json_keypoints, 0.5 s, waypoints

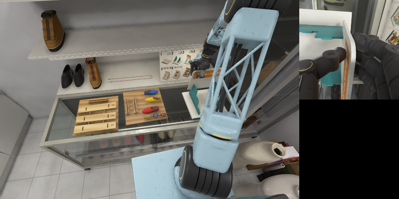R 686 -310 1159, 11 0 -99, 99 -2 11, 4, tips 0 -16 175, 30 11 178, 0 10 178, -30 10 178. Base. Head -12 53. Camera 13 188 1870, 59 -12 -80, -20 -98 0
{"arm": {"points": [673.5, -310.7, 1278.2, 674.5, -309.9, 1157.7, 698.0, -310.4, 1160.2], "thumb": [0.0, -16.4, 175.1], "index": [30.3, 11.3, 177.8], "middle": [0.0, 10.5, 178.0], "ring": [-30.3, 9.7, 178.3]}, "base": [0.0, 0.0, 0.000], "head": [-0.205, 0.930]}

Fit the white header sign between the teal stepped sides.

{"arm": {"points": [673.3, -310.3, 1278.1, 661.6, -309.3, 1156.1, 710.4, -310.4, 1161.3], "thumb": [0.0, -27.8, 175.2], "index": [30.3, 23.3, 177.9], "middle": [0.0, 23.5, 178.0], "ring": [-30.3, 23.6, 178.2]}}
